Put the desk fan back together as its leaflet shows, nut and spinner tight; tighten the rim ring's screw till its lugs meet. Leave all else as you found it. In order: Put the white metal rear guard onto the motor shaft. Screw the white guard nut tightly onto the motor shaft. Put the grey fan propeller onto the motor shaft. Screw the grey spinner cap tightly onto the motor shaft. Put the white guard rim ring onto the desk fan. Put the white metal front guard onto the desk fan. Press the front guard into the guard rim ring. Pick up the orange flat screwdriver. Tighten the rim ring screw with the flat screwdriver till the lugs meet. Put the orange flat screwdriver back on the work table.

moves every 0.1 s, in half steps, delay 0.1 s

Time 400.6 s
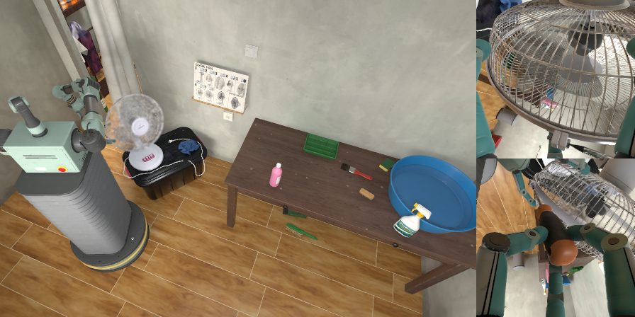C553 R273847596548587505558463572026t500481645i518514646m481510646e306767570 L289902600587522545476438575142t500589642i572458644m422453641e205866515

R501488498t503520489i454484463
R500486500499496502500t503520489m544482464
R500480500495474507500t503521489i456483464m544483464 Lt500492504i495503503m511508506
R503476499488436515500t503521489
R506480496481404523500t503520489i457481464m545484464e600522523
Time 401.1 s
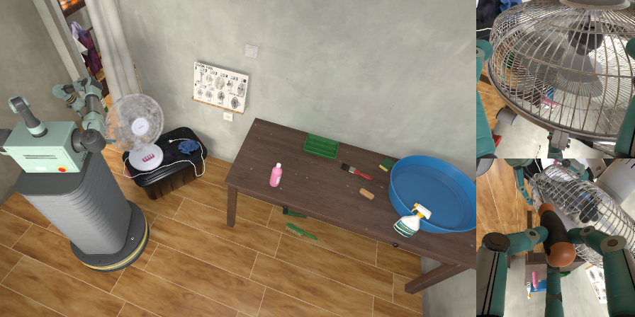C553 R273845596544589510546468583026t500481645i515516645m478507646e310766571 L288902600587521545476438575142t500587643i569460646m422453641e205866515

R513488494476388525500t502520489m547486464e623546525
R514492497476384525500t502520489i460479464e622564521
R514494497476384525500t502520489i461479465m548487463e619580513
R511494498476382525500t502520489i461479466m548488463 Lm510508506
R513494500476382525500t502520489
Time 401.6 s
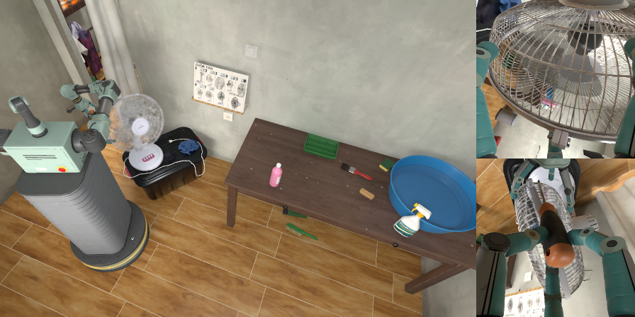C553 R274844596514598517473487595026t500481645i514515645m478507646e335778575 L288902600587521545476438575142t500587644i567461647m422453641e205867515

R514494503476382525500t502520489i462479467m548488463
R513496505476382525500t502520489i462479468
R511498504476382525500t502521489m548489464e538584488
R508500507476380525500t502521488i462479468e517578489
R508502507476380525500t502521488e494564494
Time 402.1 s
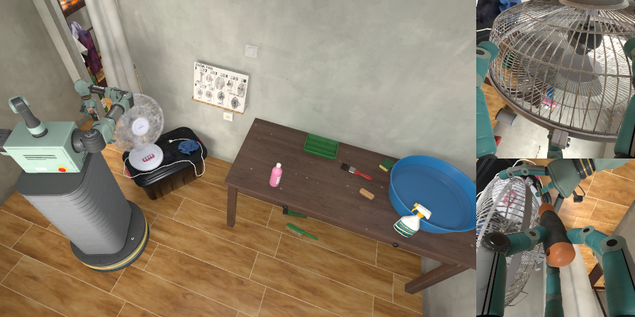C553 R275844597487599499411489545026t500481645i516514646m479509646e348795573 L289902600587521545476438575142t500587644i567461647m422453642e205867515

R507502509475380527500t502521489e473546499
R504504508475380527500t502521489e453534502
R502506507475382527500t502521489
R498506506476382525500t502521489
R498506506476382525500t502521488
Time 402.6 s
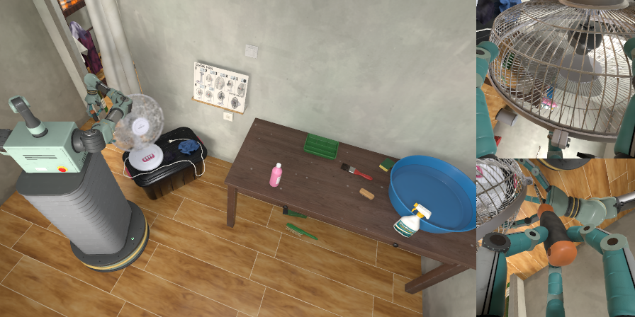C553 R276845598484593467410473467026t500482645i518513646m480511646e339802573 L289902600587521545476438575142t500587644i567461647m422453642e205867515

R497504503482408521500t502521488
R500504500489444513500t502521488i459480467
Rt502521488
Rt502521488e491492501
Rt502521489
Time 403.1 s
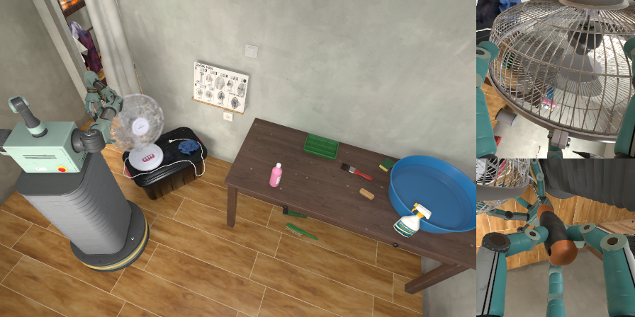C553 R276846598492588454433461437026t500482645i519512646m481511646e329800574 L289902600587521545476438575142t500587644i567461647m422453642e205867515

Rt502521489
Rt502521489
Rt502521489
R503498497501500498500t502521488m544484465
R507498498499500496500t502521488
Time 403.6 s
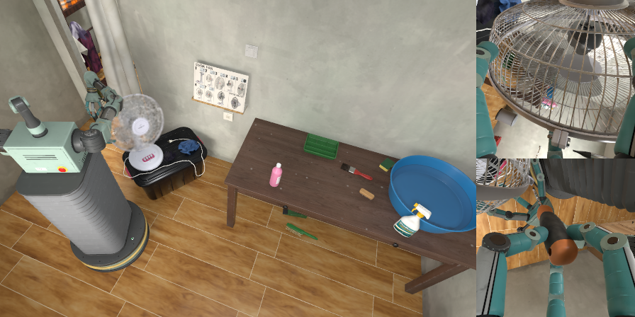C553 R276846598492588454433461437026t500482645i520512646m482512646e329799574 L289902600587521545476438575142t500587644i567461647m422453642e205867515

R509498499t502521488
Rt502521488
R505498498t502521488
Rt502521488
Rt502521489i457482466
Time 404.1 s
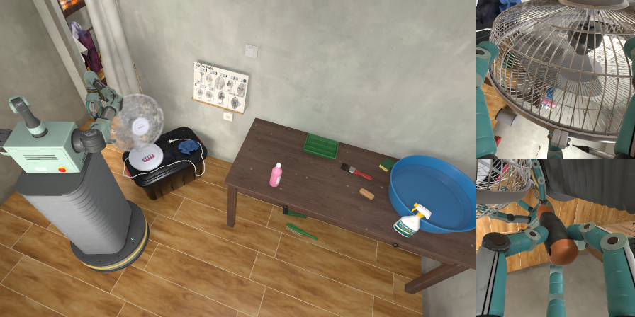C553 R277846598494588454432462437026t500482645i520512646m482512646e329799574 L289902600587521545476438575142t500587644i567461647m422453642e205867515

Rt502521489
Rt502521489
Rt502521489
Rt502521488
R503498499501500498500t502521488
R503500499499500497500t502521489
Rt502521489
R503500497t502521489
R503500497t502521489
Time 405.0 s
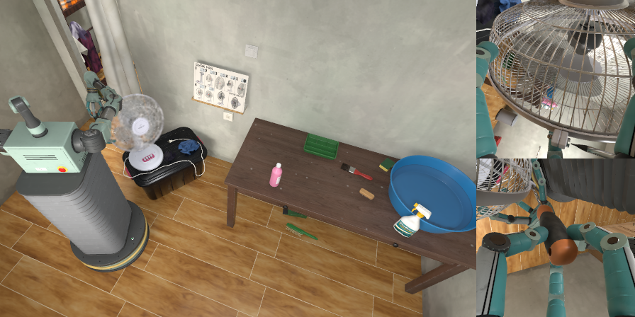C553 R277847598495588453432463437026t500482645i520512646m482512646e328798574 L289902600587521545476438575142t500587644i567461647m422453642e205867515

R503502497t502521489
Rt502521489
R503500497t502521489
Rt502521489
Rt502521489
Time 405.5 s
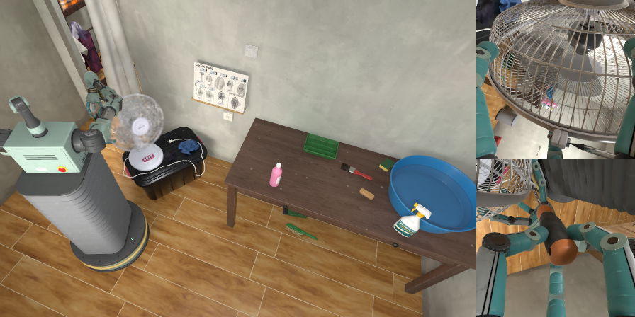C553 R277847598495588453432463437026t500482645i520512646m482512646e328799574 L289902600587521545476438575142t500587644i567461647m422453642e205867515

Rt502521489m543484466
Rt502521489
Rt502521489
Rt502521489
R501498496503506499500t502521489
R502498494506522496500t502520489
R502496494510540491500t502520489
R503496492511554487500t502520489
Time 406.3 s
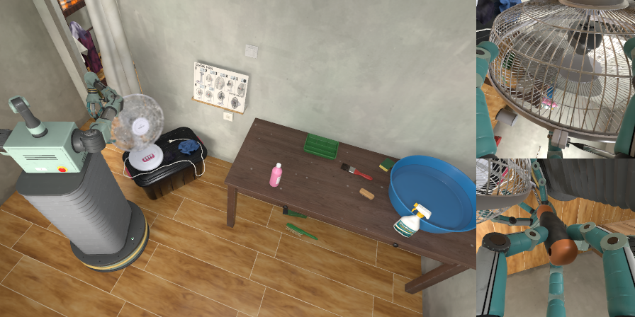C553 R277847598493589456425466443026t500482645i520512646m482512646e332799574 L289902600587521545476438575142t500587644i567461647m422453642e205867515

R503496492513560488500t502520489
R503494492513562488500t502520489
R501494492513562488500t502520489i455484465m542482466
R501494492513562488500t502520489i454486465m540481466
R498494493515562488500t502520489i453486465
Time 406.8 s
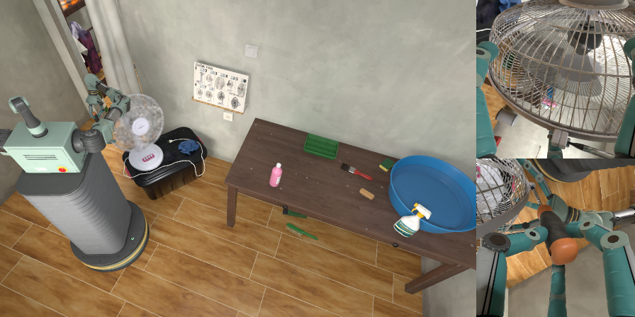C553 R277847597486594469405478478026t500482645i522509646m485514646e342799573 L289902600587521545476438575142t500587644i567461647m422453642e205867515

R498494493515562488500t502520489m540480466
R496494492515562488500t502520489i453487465e527490497
R498492493513562488500t502520489
R496492492513562488500t502520489m539480466
R496492492515562488500t502520489m539479466
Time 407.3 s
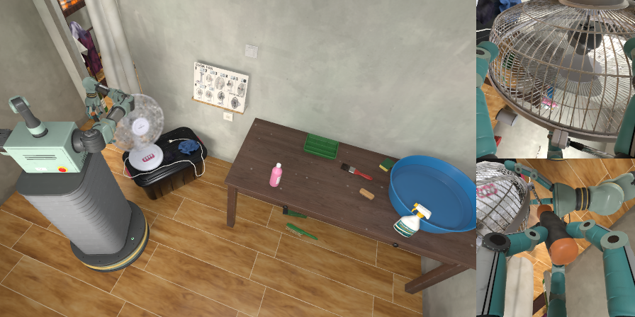C553 R277847596485598485403488519026t500482645i522510646m484514646e348796573 L289902600587521545476438575142t500587644i567461647m422453642e205867515

R496494492515562488500t503520489i452488464
R496494494515562488500t503520489
R496494494513562488500t503520489e492476504
R496494494513562488500t503520489
R496494494513564488500t503520489m539479466
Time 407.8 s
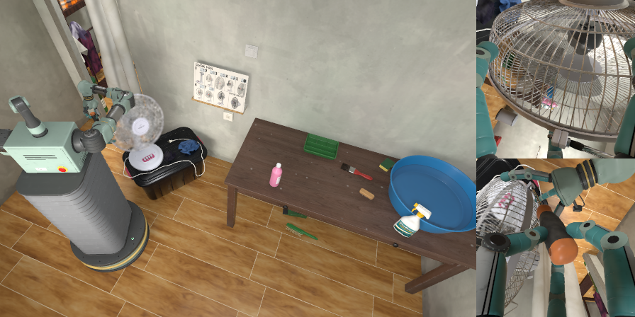C553 R276847596490599499416492554026t500482645i521510646m484513646e349791573 L289902600587521545476438575142t500587644i567461647m422453642e205867515

R496494494515564488500t503520489i452488464
R496494494515564488500t503520489
R495494496515562486500t503520489m539478466
R495494496513562488500t503520489
R494494498513562488500t503520489i452489464
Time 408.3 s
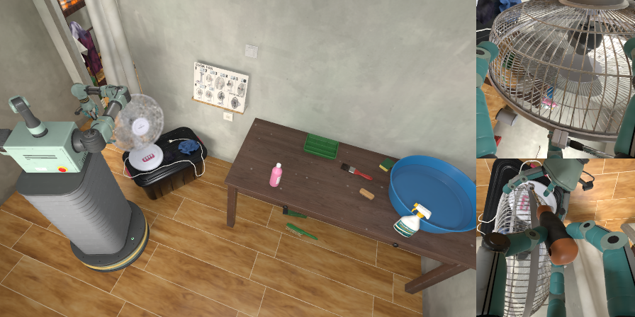C553 R275847595503599512450491586026t500481645i521510646m483512646e342782575 L289902600587521545476438575142t500587644i567461647m422453642e205867515

R494494498513558488500t503520489
R496494499509540493500t503520489
R499494497506522496500t503520489
Rt503520489
Rt503520489m539478466
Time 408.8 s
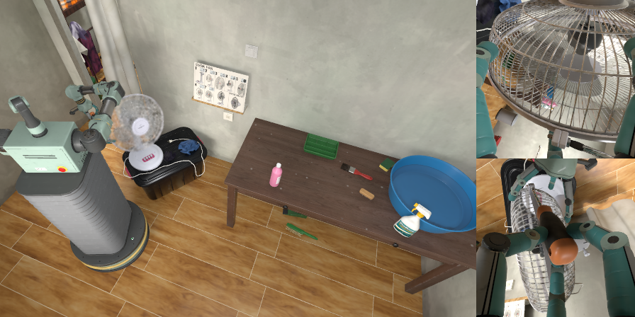C553 R275847595512598515473488596026t500482645i521511646m484513646e336776575 L288902600587521545476438575142t500587644i567461647m422453642e205866515

Rt503520489
Rt503520489 L501496498500500500500
Rt503520489m539477466
Rt503521489i452489463
Rt503521489
Rt503521489
Rt503521489 L501496498500500500500
Rt503521489m539477466
Rt503521489
Rt503521489
